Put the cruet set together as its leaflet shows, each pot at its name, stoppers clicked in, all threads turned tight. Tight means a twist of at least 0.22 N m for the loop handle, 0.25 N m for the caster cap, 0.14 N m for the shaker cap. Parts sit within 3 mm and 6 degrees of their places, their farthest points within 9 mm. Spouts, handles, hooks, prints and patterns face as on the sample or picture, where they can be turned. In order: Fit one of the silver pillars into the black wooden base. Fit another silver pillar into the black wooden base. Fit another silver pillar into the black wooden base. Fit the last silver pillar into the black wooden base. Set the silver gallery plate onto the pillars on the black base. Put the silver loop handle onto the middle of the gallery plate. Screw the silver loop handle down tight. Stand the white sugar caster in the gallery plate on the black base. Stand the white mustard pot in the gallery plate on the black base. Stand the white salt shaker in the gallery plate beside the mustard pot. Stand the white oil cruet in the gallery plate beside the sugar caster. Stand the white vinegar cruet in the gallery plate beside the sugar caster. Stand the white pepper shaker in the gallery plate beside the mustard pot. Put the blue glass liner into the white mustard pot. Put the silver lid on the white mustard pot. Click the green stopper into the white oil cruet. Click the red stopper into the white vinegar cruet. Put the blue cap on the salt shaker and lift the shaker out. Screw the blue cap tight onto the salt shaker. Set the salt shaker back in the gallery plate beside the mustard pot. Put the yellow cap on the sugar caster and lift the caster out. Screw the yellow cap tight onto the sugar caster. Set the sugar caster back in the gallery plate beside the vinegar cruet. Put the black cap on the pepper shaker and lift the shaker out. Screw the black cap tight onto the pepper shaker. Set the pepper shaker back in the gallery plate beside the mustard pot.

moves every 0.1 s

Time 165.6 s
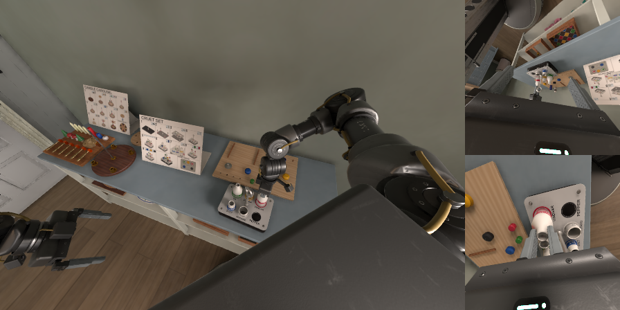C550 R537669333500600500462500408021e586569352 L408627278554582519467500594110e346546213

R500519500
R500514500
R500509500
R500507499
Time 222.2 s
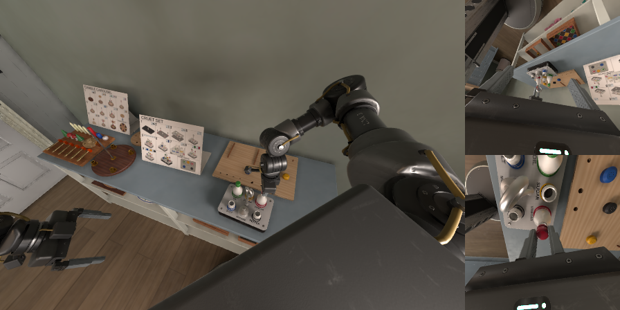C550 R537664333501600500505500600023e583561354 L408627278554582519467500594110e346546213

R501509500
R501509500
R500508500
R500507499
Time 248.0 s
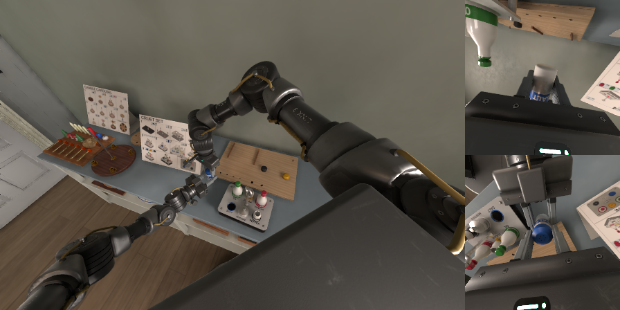C550 R473659356500600501429500570036e522552352 L477669360567514573427499568034e408620264

R501500500500558500500
R500500499500557501500
R500500500500557500500
R500500499500558500500
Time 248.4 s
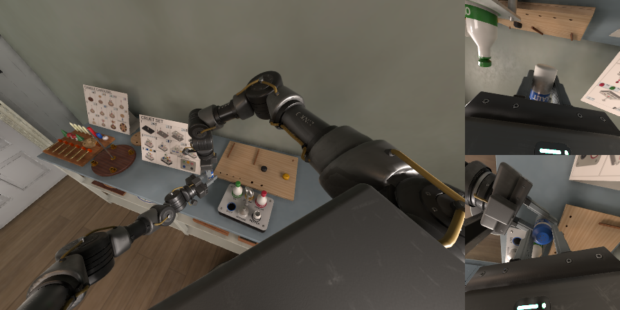C550 R473659356500600500499500600036e525558353 L476669360567514573427500568034e408620264

R500500500500557500500
R500500500500557500500
R501500500500558500500
R501500499500558500500
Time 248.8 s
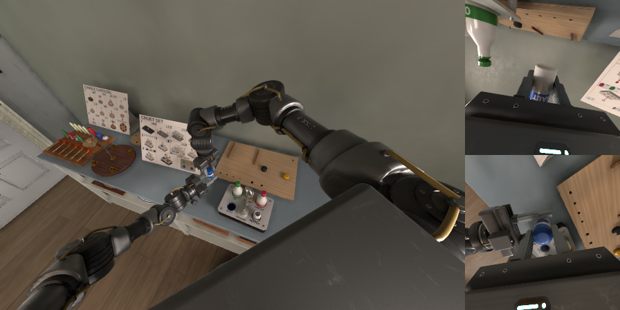C550 R473659356500600500570500571036e527564353 L477669360567514573427500568034e408620264

R500500499500558500500e503508499
R500500499500558500500e500502500
R500500500500558500500e499498500
R500500500500558500500e500500500
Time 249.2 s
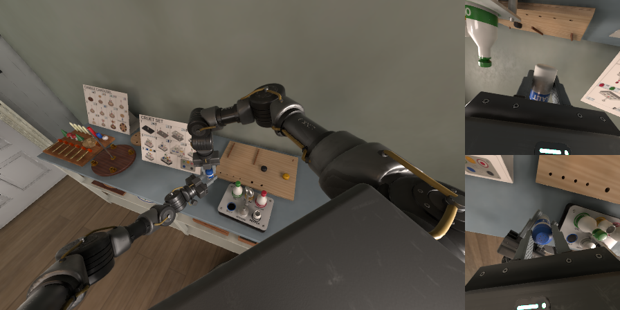C550 R473660356500600500600500501036e528566353 L476669360567514573427499568034e408620264

R500499500500558500500e500498500
R501500499500558500500e500501500
R501500499500558500500e500500500
R500500499500558500500e500500500
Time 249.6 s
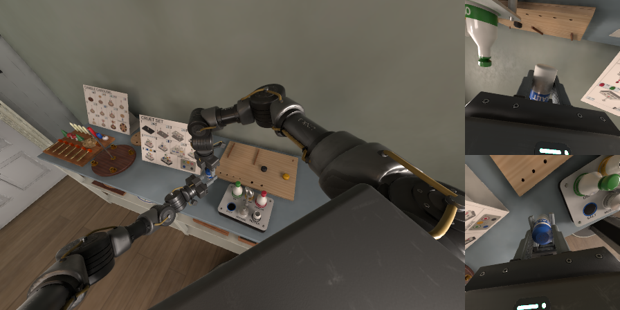C550 R473660356500600500571500429036e528566353 L477669360567514573427499568034e408620264

R500500500500557500500e499499500
R500500500500558500500e500500500
R500500500500558500500e499499500
R501500499500558500500
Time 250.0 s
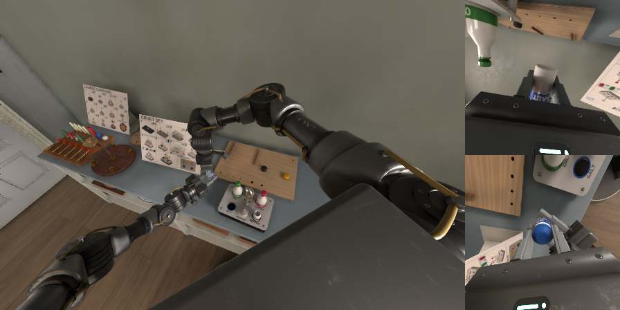C550 R473659356500600500510500401036e528566353 L477669360567514573427500568034e408620264

R500499500500558500500e500501499
R500500500500557500500e500501499
R500500500500556500500
R501501499500548500500
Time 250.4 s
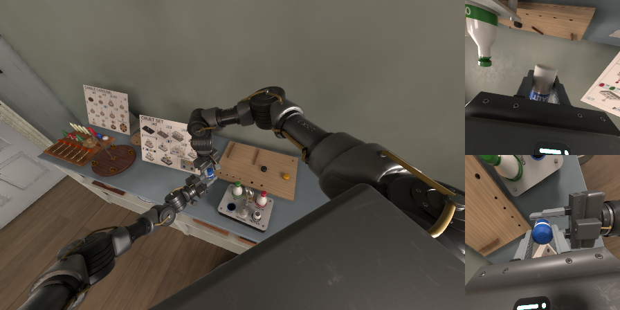C550 R473660356500600500431500428036e528568353 L476669360567514573427500568034e408620264

R500500500500537500514e502504500
R500500500500521500500
R500499500500509500500
hold
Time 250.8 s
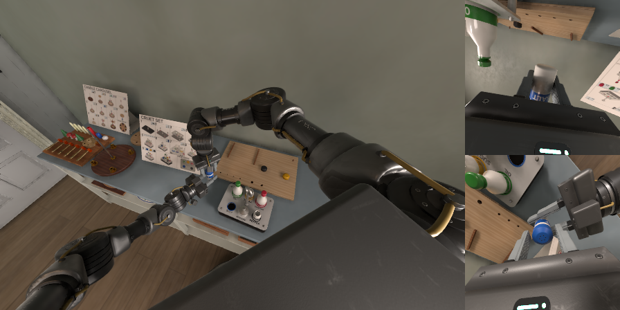C550 R473659356500600500414500449050e528568353 L476668360567514573427500568034e408620264

hold
hold
R500500500500487500500
R500500500500473500500
R500500499500458500500
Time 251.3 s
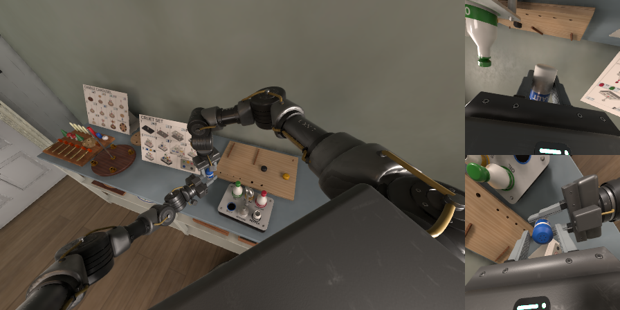C550 R473659356500600500424500435050e528568353 L476668360567514573427500568034e408620264

R500500499500448500500
R500499500500442499500
R500499500500441499500e493484500
R500500500500441500500
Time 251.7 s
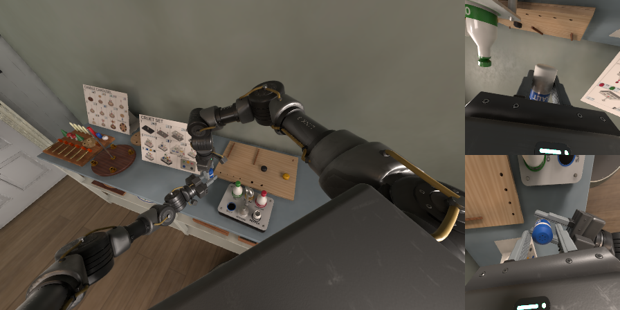C550 R473659356500600500488501401050e526563353 L477668360567514573427500568034e408620264

R500500499500442500500
R500500500500441500500
R501500500500441499500e492485498
R501499500500441499500
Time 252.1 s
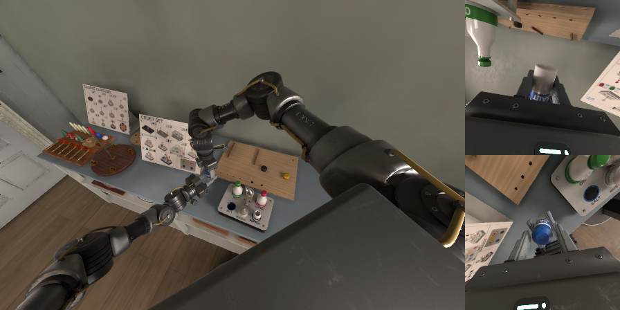C550 R473659356500600500562500422050e525558353 L476668360567514573427500568034e407620264

R500499499500441500500
R500500499500441500500e493485497
R500500500500441500500e493488499
R500499500500441499500e494493499
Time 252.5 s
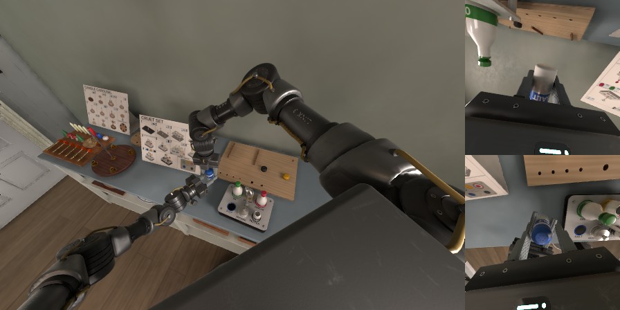C550 R473660356500600501600500492050e522553352 L476669360567514573427500568034e408620264

R500500500500442499500e499499500 Le499500500
R500499500500442500500
R500500500500441500500e500499501
R500500500500440500500e502502500
